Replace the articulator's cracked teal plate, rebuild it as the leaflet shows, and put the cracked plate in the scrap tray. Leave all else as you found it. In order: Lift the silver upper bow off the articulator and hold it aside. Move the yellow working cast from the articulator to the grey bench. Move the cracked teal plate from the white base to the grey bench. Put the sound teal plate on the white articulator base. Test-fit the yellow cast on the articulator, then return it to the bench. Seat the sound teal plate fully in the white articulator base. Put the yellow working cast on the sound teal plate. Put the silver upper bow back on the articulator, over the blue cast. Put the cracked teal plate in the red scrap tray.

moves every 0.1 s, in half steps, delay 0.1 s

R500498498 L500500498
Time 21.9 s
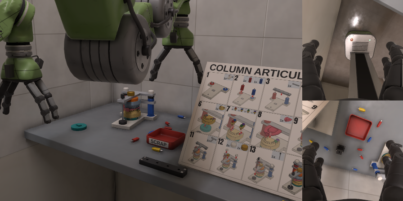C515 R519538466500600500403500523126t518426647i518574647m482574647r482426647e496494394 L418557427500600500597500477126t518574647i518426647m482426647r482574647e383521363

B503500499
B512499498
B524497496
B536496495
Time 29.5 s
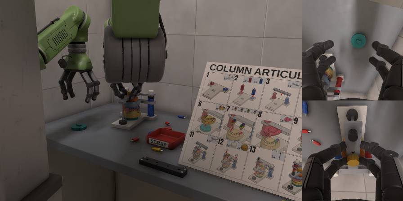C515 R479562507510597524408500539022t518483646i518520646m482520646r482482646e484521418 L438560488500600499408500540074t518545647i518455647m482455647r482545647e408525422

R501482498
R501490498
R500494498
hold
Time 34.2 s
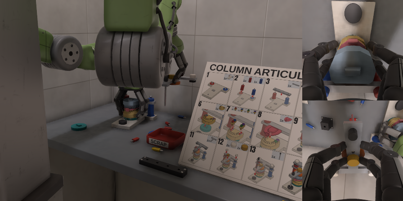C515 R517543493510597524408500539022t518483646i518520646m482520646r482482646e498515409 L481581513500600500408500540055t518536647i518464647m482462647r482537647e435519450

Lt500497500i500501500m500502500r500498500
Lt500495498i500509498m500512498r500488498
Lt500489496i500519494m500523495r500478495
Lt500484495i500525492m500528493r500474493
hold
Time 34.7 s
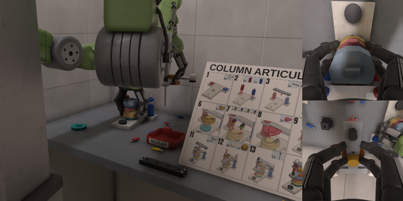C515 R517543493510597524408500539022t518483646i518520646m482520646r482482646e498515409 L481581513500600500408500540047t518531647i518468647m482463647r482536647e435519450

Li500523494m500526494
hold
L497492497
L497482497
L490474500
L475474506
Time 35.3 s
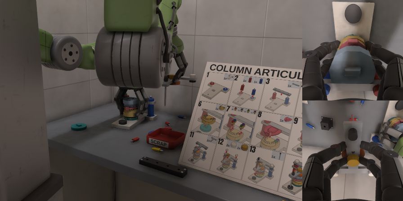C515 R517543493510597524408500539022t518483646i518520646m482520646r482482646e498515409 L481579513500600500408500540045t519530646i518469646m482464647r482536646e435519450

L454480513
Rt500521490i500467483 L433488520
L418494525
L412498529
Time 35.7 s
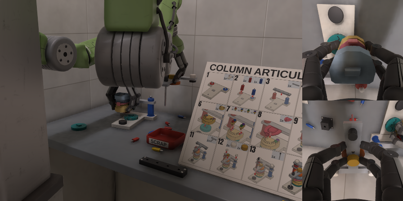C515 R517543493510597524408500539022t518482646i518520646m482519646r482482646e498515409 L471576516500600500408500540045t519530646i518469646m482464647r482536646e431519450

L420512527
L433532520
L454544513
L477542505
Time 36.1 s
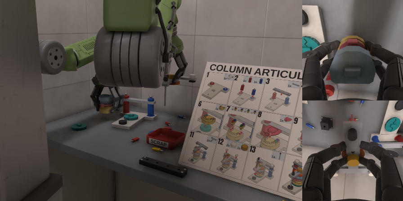C515 R516543493510597524408500539022t518482646i518520646m482519646r482482646e498515409 L455581522500600499408500540045t519530646i518469646m482464647r482536646e423522452

L492530500502498500500
L497518497
L499508496
L499502496
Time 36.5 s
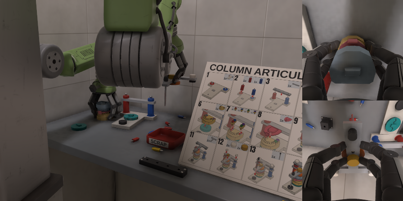C515 R517543493510597524408500539022t518482646i518520646m482519646r482482646e498515409 L454587522500600500408500539045t519530646i518469646m482464647r482536646e421525452

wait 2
Lt500493498i500512497m500513498r500487498
Lt500501500i500501500m500501500r500500501
L498496499i500499500m500499500r500501500
L498496499t500501500i500499500m500499500r500501500
L498494499t500501500i500498500m500498500r500502500
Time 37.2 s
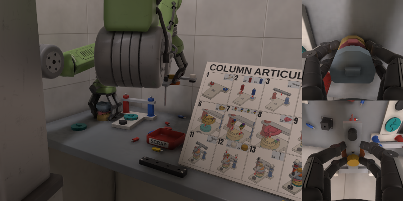C515 R517543493510597524408500539022t518482646i518520646m482519646r482482646e498515409 L454587522500600500408500539048t519532646i518468647m482462647r482537647e421525451

L500490498t500502500i500498500m500498500r500502500
L499476496t500510500i500490500m500492500r500508500
L499460496t500512500i500489500m500491500r500509500
L501432498m500494500r500505500
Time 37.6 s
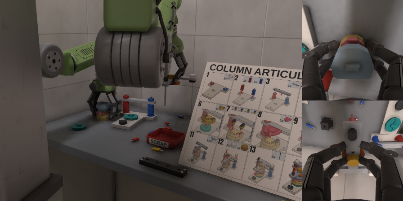C515 R517543493510597524408500539022t518482646i518520646m482519646r482482646e498515409 L454584522500600500408500539061t519538647i518461647m482457647r482543647e421524452

L508412498m500499500r500501500
L534414498
L562434494
Re500502502 L588460482e550454511
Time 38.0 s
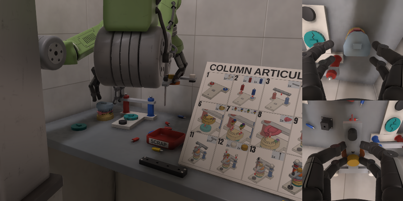C515 R516543493510597524408500539022t518482646i518520646m482519646r482482646e498515409 L458569522501600501408500539073t519545646i518455647m482454647r482546647e423519453

L597486465
L589504451500502500500
L569514445
L540524460
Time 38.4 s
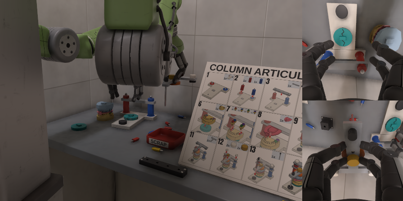C515 R517543493510597524408500539022t518482646i518520646m482519646r482482646e498515409 L475566517500600500408500539073t519545646i518455647m482454647r482546647e433513452

L514530480
L499522496
L498508499
hold
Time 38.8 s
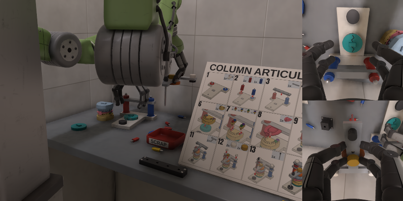C515 R517543493510597524408500539022t518482646i518520646m482519646r482482646e498515409 L480571512500600500408500540073t519545646i518455647m482454647r482546647e435516449

hold
hold
hold
hold
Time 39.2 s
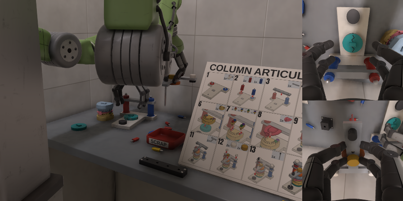C515 R517543493510597524408500539022t518482646i518520646m482519646r482482646e498515409 L480571512500600500408500540073t519545646i518455647m482454647r482546647e435516449

hold
L498514499t499495500i500505500m500504500r500496500
L498530499m500509500r500491500
L498538499t500495500i500505500m500505500r500495500
L498534499t500495500i500505500m500505500r500495500
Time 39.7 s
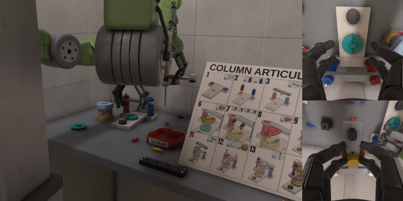C515 R517543493510597524408500539022t518482646i518520646m482519646r482482646e498515409 L480575512500600500408500540067t518541646i518458647m482458647r482542647e435517449

L497532497t500499500i500501500m500501500r500499500
L497526497t500496500i500507500m500508499r500492499
L498518499t500498500i500502500m500502500r500498500
L498512499t500495499i500507499m500506499r500494499
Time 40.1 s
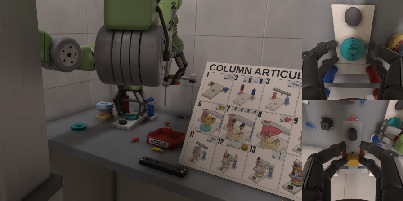C515 R517543493510597524408500539022t518482646i518520646m482519646r482482646e498515409 L480582512500600500408500540059t518538647i518462647m482463647r482537647e434520449

Lt500499500i500500499m500499500r500501500
L497502497i500499500
hold
hold
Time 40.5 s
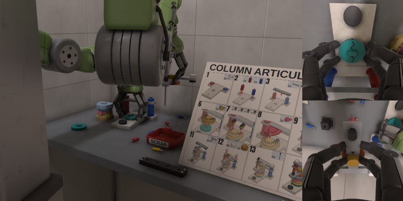C515 R517543493510597524408500539022t518482646i518520646m482519646r482482646e498515409 L480583512500600500408500540054t518535646i518465646m482465646r482534646e434520449

Lt500497500i500502500m500502500r500498500
Lt500492500i500508500m500508500r500492500
Lt500488500i500512500m500512500r500488500
Lt500489500i500512500m500512500r500488500
Lt500499500i500502500m500502500r500499500
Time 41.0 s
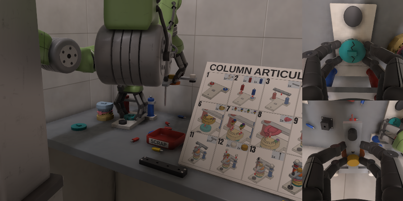C515 R517543493510597524408500539022t518482646i518520646m482519646r482482646e498515409 L480583512500600500408500540042t518528647i518470647m482471647r482528647e434520449

Lt500496498i500507498m500507498r500495498
Lt500492497i500512496m500512496r500490497
Lr500489497
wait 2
L498498499
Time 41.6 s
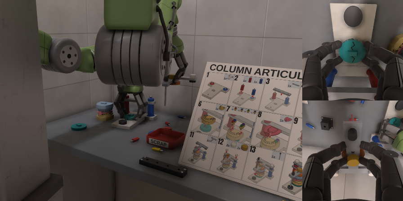C515 R517543493510597524408500539022t518482646i518520646m482519646r482482646e498515409 L480583512500600500408500540040t519528646i518472646m482472646r482528646e434520449

L497484497
L494470493
L481460470
L466462442
L449478413
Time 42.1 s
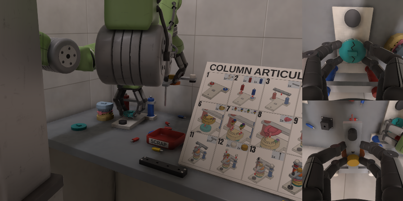C515 R517543493510597524408500539022t518482646i518520646m482519646r482482646e498515409 L479579510500600500408500540040t519528646i518472646m482472646r482528646e433521447

L442492399
L439510395
L443524404
L459544431
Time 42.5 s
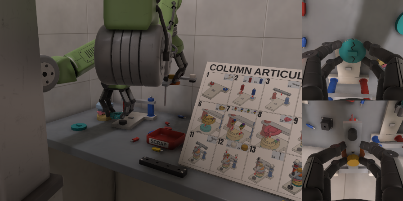C515 R517543493510597524408500539022t518482646i518520646m482519646r482482646e498515409 L468576491501600501408500540040t519528646i518472646m482472646r482528646e422531430

L477554462
L492546485
L497528495
hold
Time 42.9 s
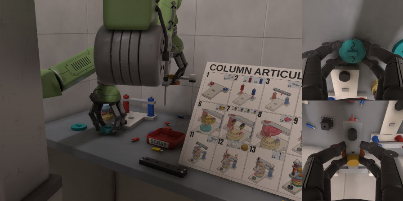C515 R517543493510597524408500539022t518482646i518520646m482519646r482482646e498515409 L463586482500600500408500539040t519528646i518472646m482472646r482528646e415538422

hold
L499498496
hold
hold
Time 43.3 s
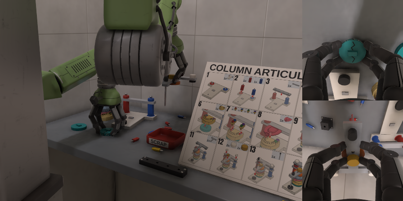C515 R517543493510597524408500539022t518482646i518520646m482519646r482482646e498515409 L463587482500600500408500540040t519528646i518472646m482472646r482528646e415538422

hold
Lt500496499i500505499m500505499r500495499
L498496499t501500500i500501500m500501500r500499500
Lt500501500i500499500m500499500r500501500
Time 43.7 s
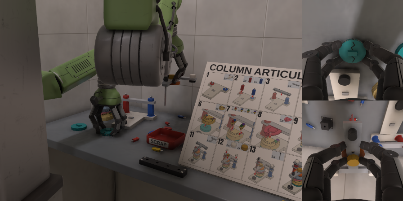C515 R517543493510597524408500539022t518482646i518520646m482519646r482482646e498515409 L463587482500600500408500540041t519528646i518471646m482472646r482528646e415538422

L498492499t500502500i500499500m500499500r500502500
L498476499t499502500i500498500m500498500r500502500
L494456499t500503500i500497500m500497500r500502500
L475434508500510500500t500506500i500494500m500494500r500505500
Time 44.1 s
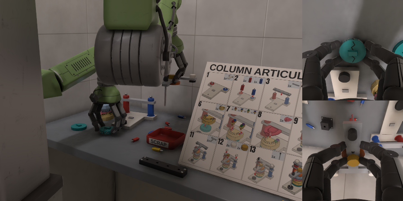C515 R517543493510597524408500539022t518482646i518520646m482519646r482482646e498515409 L462585482500600500408500540045t519530647i518469646m482470646r482530646e415537422

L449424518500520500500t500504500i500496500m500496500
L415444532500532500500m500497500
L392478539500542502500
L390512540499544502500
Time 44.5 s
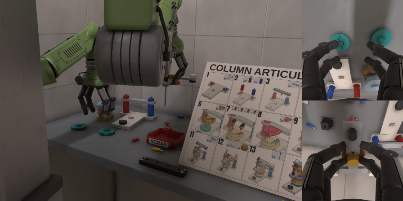C515 R517543493510597524408500539022t518482646i518520646m482519646r482482646e498515409 L453572485501600501414501551054t519535647i518465646m482465646r482534646e412532423

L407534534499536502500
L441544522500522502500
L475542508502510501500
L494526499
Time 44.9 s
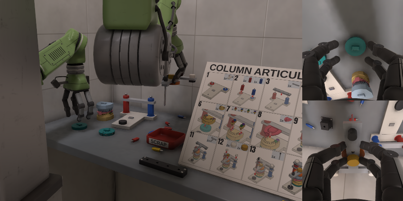C515 R516543493510597524408500539022t518482646i518520646m482519646r482482646e498515409 L434579493500600500430500571054t519535647i518465646m482465646r482535646e407532423

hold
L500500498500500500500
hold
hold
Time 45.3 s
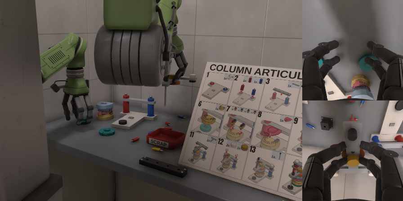C515 R517543493510597524408500539022t518482646i518520646m482519646r482482646e498515409 L434581493500600500430500572054t519535647i518465646m482465646r482535646e406534422

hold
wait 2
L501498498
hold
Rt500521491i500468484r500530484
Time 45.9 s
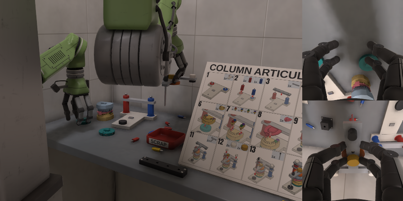C515 R517543493510597524408500539022t518482646i518520646m482519646r482482646e498515409 L434581493500600500430500572054t519535647i518465646m482465646r482535646e406534422

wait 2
L499498515
L500500535500498500500
L502502561500494500500
L503506575500494500500
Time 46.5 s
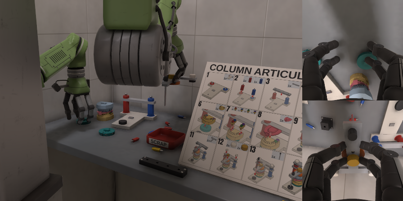C515 R516543493510597524408500539022t518482646i518520646m482519646r482482646e498515409 L434581496500600500430500571054t519535647i518465646m482465646r482535646e407533426

L503514565502494500500
L501524541
L500526516
L499520502
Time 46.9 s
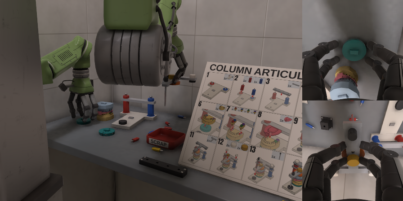C515 R517543493510597523408500539022t518482646i518520646m482519646r482482646e498515409 L435585509500600499427500568054t519535647i518465646m482465646r482535646e410531437

hold
hold
L500500498
hold
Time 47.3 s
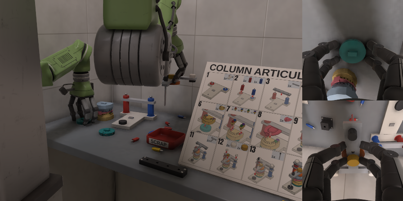C515 R516543493510597524408500539022t518482646i518520646m482519646r482482646e498515409 L435587510500600500427500568054t519535647i518465646m482465646r482535646e410532437

hold
Lt500499500
Lt500494500i500506500m500506500r500494500
Lt500488500i500511500m500511500r500489500
Lt500488500i500512500m500512500r500488500
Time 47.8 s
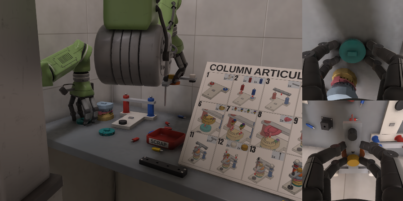C515 R517543493510597524408500539022t518482646i518520646m482519646r482482646e498515409 L435587510500600500427500568053t519534647i518465646m482465646r482535646e410532437

Lt500498500i500510500m500506500r500494500
Lt500497499i500504499m500505499r500497499
Lt499493497i500509497m500510497r500492497
Lt499489496i500512496m500513496r500487496
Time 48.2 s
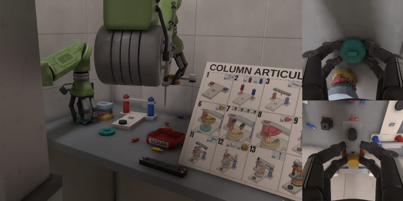C515 R517543493510597524408500539022t518482646i518520646m482519646r482482646e498515409 L435587510500600500427500568041t519528647i518471647m482471647r482529647e410532437

hold
Li500512497
Lt500491498r500489497
L500488498
L500468498
L506438499500498500500
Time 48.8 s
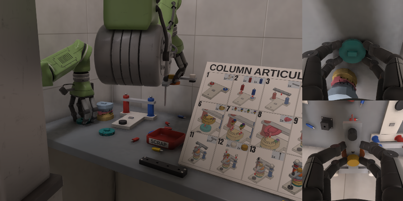C515 R517543493510597524408500539022t518482646i518520646m482519646r482482646e498515409 L435587510500600500427500568039t519527646i518472646m482471646r482528646e410532437

L516410498500496500500
L547406499500490500500
L582420501500482500500
L612448503498476500500
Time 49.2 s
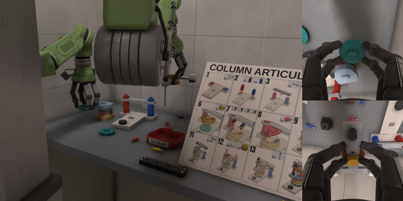C515 R516543493510597524408500539022t518482646i518520646m482519646r482482646e498515409 L439572510500600501425500566039t519527646i518472646m482472646r482528646e412526439

Re500502502 L626476504498472500500e566460536
Re502494500 L630498503500470500500
L628512501502470500500
L605534500501476498500
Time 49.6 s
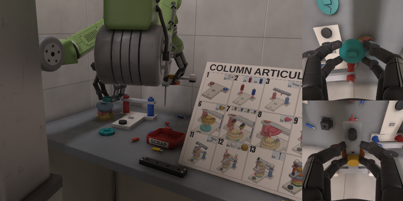C515 R517543493510597524408500539022t518482646i518520646m482519646r482482646e498515409 L464566511499600499414500550039t519527646i518472646m482472646r482528646e425518446

L572558500501484498500
L534568498501492498500
L510554498
L500532498
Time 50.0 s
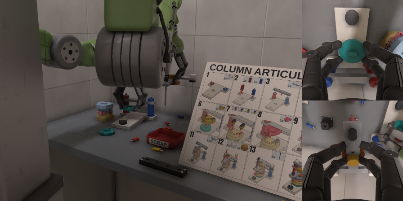C515 R517543493510597524408500539022t518482646i518520646m482519646r482482646e498514409 L480576512498600499408499539039t519527646i518472646m482472646r482528646e435518450

hold
hold
hold
hold
